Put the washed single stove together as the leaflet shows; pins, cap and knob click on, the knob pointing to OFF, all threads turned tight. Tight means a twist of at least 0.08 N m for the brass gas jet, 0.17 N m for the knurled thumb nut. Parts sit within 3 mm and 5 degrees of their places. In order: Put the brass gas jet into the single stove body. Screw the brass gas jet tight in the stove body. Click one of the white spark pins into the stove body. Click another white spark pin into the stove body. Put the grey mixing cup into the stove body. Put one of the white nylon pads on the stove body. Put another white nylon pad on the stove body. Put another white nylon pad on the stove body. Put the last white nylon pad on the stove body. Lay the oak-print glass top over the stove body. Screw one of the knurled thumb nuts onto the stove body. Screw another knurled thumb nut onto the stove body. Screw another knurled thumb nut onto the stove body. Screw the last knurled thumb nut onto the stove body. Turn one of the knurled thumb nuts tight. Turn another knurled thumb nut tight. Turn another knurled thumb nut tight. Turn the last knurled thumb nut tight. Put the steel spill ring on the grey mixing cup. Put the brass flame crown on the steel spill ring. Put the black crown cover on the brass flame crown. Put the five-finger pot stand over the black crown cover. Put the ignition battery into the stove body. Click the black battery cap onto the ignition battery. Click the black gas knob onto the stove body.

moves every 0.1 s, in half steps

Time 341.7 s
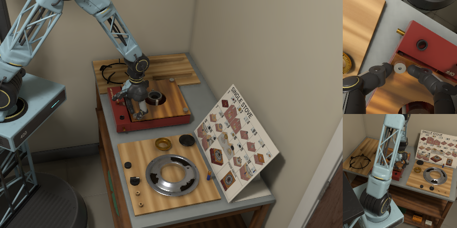C541 R481787578500600500427500569028t500474676i530624657m500524678r470617663e426622543

R500500500500438502500t500506500m500495500
R500500500500480500500t500506500m500495500
R500500500500538500500t500506500m500495500e492496524
R498500500500584500500t500502499m500498499
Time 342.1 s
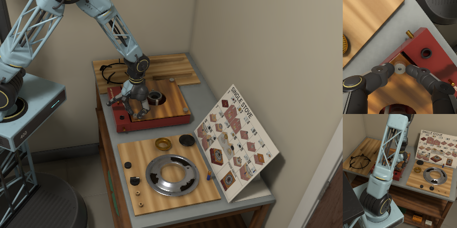C541 R481787578499600500418500557019t500478677i530624657m500521679r470624657e427623541

R500500502500602500500t500506498i500497502m500492497r500499501
R500502500500606500500i500495504r500496503
R500502500500604500500t500506498i500495504m500492498r500495504
R500500500500604500500r500496503
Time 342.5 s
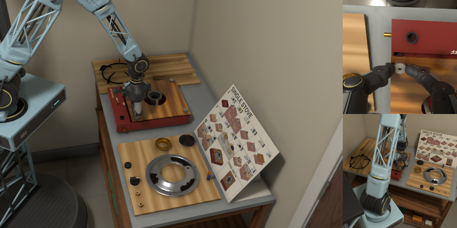C541 R481788578499600500482500598017t500479676i530620660m500520678r470621660e424622550

R502500500498604500500i500496503r500493505
R502502500498604500500i500496503r500493505
R502502500500604500500e485500547
R502502498500602498500i500497503r500497502
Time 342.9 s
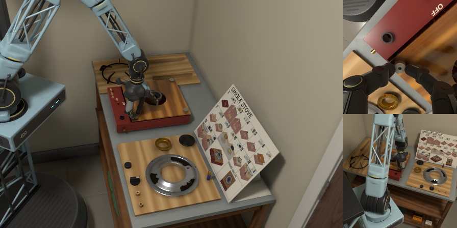C541 R481787578499600500558500581017t500479676i530616663m500519678r470614665e421622559

R500502498498602498500
R500502498498604500500i500496503
R502502498500604500500
R502502498500604500500
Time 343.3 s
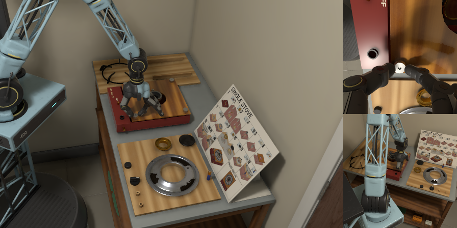C541 R481787578499600500599501516016t500479676i530613666m500519678r470613666e417622568

R500502498498604500500
R500504498498602500500e484510551
R500504498498602498500
R499502496498604498500
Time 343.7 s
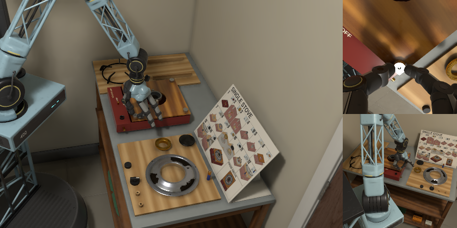C541 R481787578499600500581500441016t500479676i530612667m500518678r470612666e414624578

R497504496500604500500
R498504498500600500500
R498504498498598500500e484520555
R498504498498598500500
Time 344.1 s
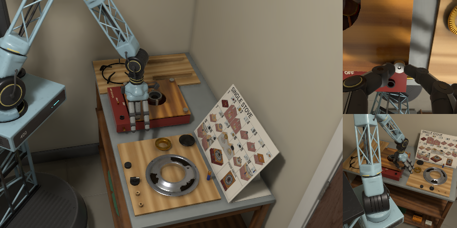C541 R481787578499600500516500401015t500479676i530612667m500518678r470612666e410627588

R498504498498600500500
R498504498498600500500
R498504498498598500500e485530557
R498504498500596500500
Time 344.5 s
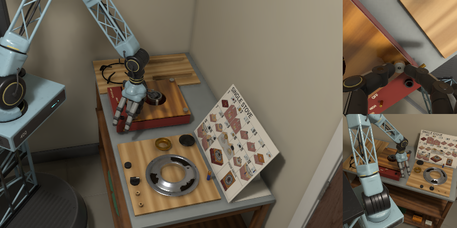C541 R481787578499600500443499418015t500479676i530612667m500518678r470612666e407632599

R498504498500596500500
R498504498498580500500t500504499m500497499
R498502498498542500500t500501500m500499500
R500500498t500499500m500501500
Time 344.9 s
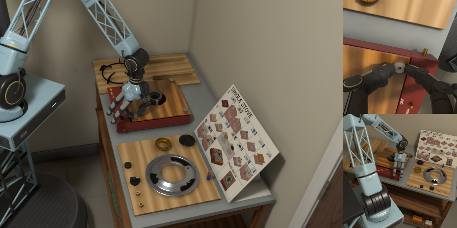C541 R481787578500600500408500460016t500479676i530612667m500518678r470612666e404637607

hold
Rt500498500m500501500
Rt500498500m500502500
R498500498t500495500m500505500
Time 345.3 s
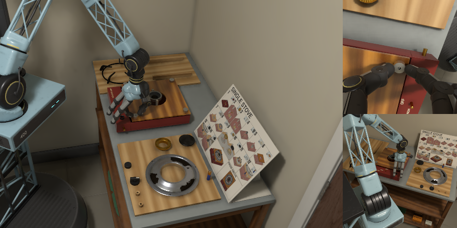C541 R481787578500600500408500460018t500478676i530612667m500519678r470612666e404637607

Rt500494500i500506496m500506500r500505496
R500500500t500494500i500509493m500504500r500509494
R500500500500492500500t500498500i500510493r500509493e500502502
R500500500500456500500i500507494r500506495e505490483
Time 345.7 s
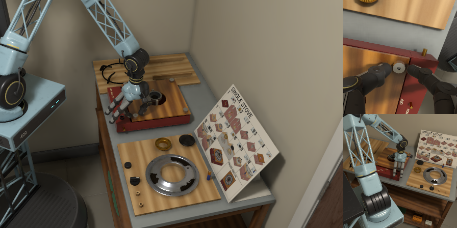C541 R481787577500600500410499457029t500472676i530620661m500524678r470622660e404637607

R500502500500422500500t500501500i500504496r500502498
R500500498502408500500i500502498r500503497
R500498498502404500500r500503497
R500498500500402500500r500503497
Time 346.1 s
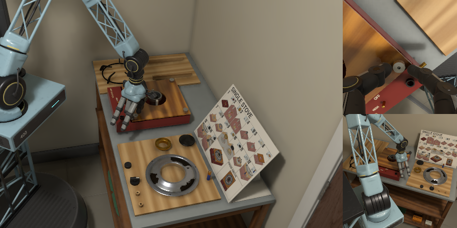C541 R481787577500600500454500411028t500473676i530624657m500524678r470619662e407631597

R500500500500404500500r500503497e516480457
R502500500500404500500r500503497
R500498500500402500500
R500498500500400500500
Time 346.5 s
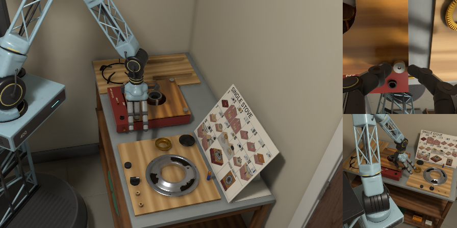C541 R481787578500600500527500404028t500473676i530624657m500524678r470616664e411627587

R500500500500400502500
R502500500500400502500r500506495
R500500500502400500500e513490455
R500498500502400500500
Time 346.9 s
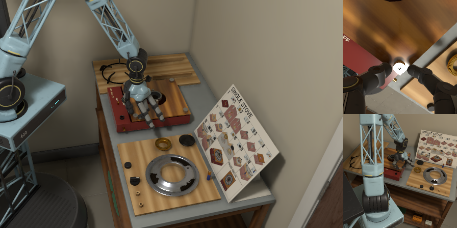C541 R481787578500600500587500450028t500473676i530624657m500524678r470617664e414624577

R498500500500400500500r500505496
R500500500500398500500r500505496
R500498500500398502500r500505496
R500498498500398502500r500504496
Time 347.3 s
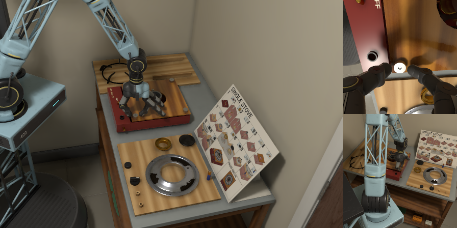C541 R481787578500600499597501526028t500473676i530624657m500524678r470622660e417622567

R500500500502398500500
R498500500502396500500e514496461
R498500498500396500500
R500500500500396500500
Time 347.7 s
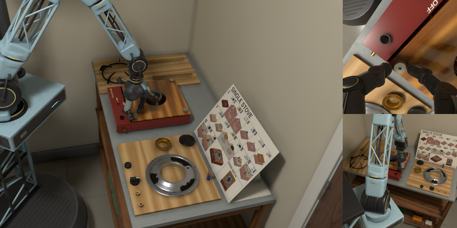C541 R481787578500600500549500587028t500473676i530624657m500524678r470624657e421621559

R500500500500394500500
R500500500500394502500
R500500500500396502500
R500502498502396500500e514504461
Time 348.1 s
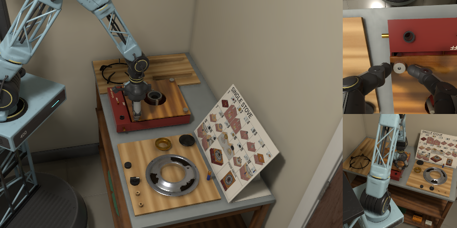C541 R481787578499600499471500596028t500473676i530624657m500524678r470624657e424622549

R498502498502394500500
R498502500500394500500t500501500
R500502498500418500500t500505500m500496500
R500500498500456500500t500506500m500495500
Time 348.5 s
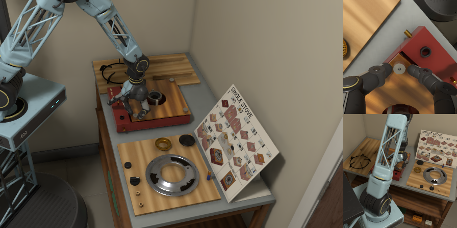C541 R481788578500600500414500550027t500474676i530624657m500524678r470624657e427623541

R500500500500510500500t500506500m500495500
R500500502500566500500t500502500m500495500
R500500502500596500500t500502499m500497499
R500500502500604500500t500507497i500496503m500491496r500496503
